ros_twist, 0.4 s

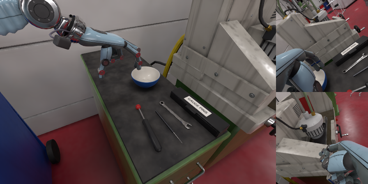R 525 -239 378, 39 75 -54, 65 -63 -42, 0, tips 34 119 86, 32 167 127, 6 63 69, -9 58 63, -21 58 57. L 523 197 219, -4 0 -100, -75 66 3, 108, tips 16 -23 126, 26 -155 127, 7 -155 127, -9 -63 71, -21 -61 63. Camera 166 25 463, 72 22 -66, 30 -96 0

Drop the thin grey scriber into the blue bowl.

right_twist: {linear: {x: 0.000, y: 0.000, z: 0.000}, angular: {x: 0.00, y: 0.00, z: 0.00}}
right_gripper: {position: 0.000}
right_thumb: {thumb_x: 0.000, thumb_y: 0.000, thumb_z: 0.000}
right_index: {index_x: 0.000, index_y: 0.000, index_z: 0.000}
right_middle: {middle_x: 0.000, middle_y: 0.000, middle_z: 0.000}
right_ring: {ring_x: 0.000, ring_y: 0.000, ring_z: 0.000}
right_little: {little_x: 0.000, little_y: 0.000, little_z: 0.000}
left_twist: {linear: {x: -0.003, y: -0.031, z: -0.002}, angular: {x: 0.06, y: -0.03, z: -0.13}}
left_gripper: {position: 0.108}
left_thumb: {thumb_x: 0.000, thumb_y: 0.000, thumb_z: 0.000}
left_index: {index_x: 0.000, index_y: 0.000, index_z: 0.000}
left_middle: {middle_x: 0.000, middle_y: 0.000, middle_z: 0.000}
left_ring: {ring_x: 0.000, ring_y: 0.000, ring_z: 0.000}
left_little: {little_x: 0.000, little_y: 0.000, little_z: 0.000}
